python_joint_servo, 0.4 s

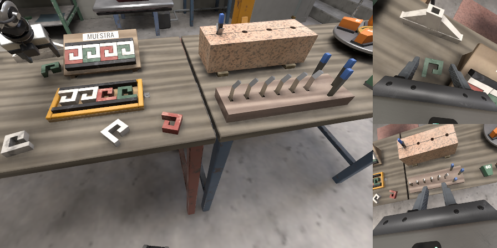R joints 88 59 -42 105 -96 104 25, 470 -298 311, 55 15 -82, 26 -97 0, 33. L joints 90 46 -100 39 -99 52 30, 656 536 60, 49 29 -82, 51 -86 0, 75. Torso joints 360. Base. Camera 117 6 379, 64 5 -76, 7 -100 0
right.servo_j([1.544, 1.035, -0.732, 1.826, -1.680, 1.823, 0.444])
right.gripper.move(0.033)
left.servo_j([1.571, 0.798, -1.746, 0.684, -1.725, 0.916, 0.526])
left.gripper.move(0.075)
torso.move(0.360)
base.move(0.000, 0.000, 0.000)

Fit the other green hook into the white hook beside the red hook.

left.servo_j([1.542, 0.784, -1.742, 0.659, -1.719, 0.890, 0.521])
